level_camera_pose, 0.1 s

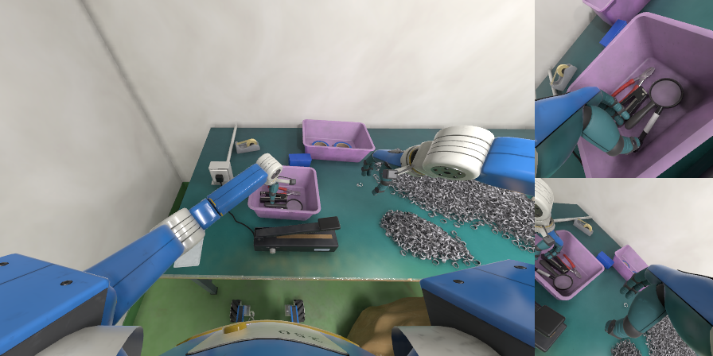R 298 393 330, -1 100 0, 0 0 100, 54, tips 15 12 124, 21 81 125, 4 82 125. L 22 643 446, -3 94 -35, -8 -35 -93, 37, tips 15 -21 125, 21 -73 125, 4 -73 125. Base. Head 0 49. Camera 755, 0 75 66, 100 0 0
R574598333499600500500500600054t500500500i500500500m500500500 L505661361497594465492465407037t500500500i500500500m500500500 B500500500 E500500

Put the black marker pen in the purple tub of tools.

Ri500501500 L505652363497595468492468406047t500507500i500493500m500493500
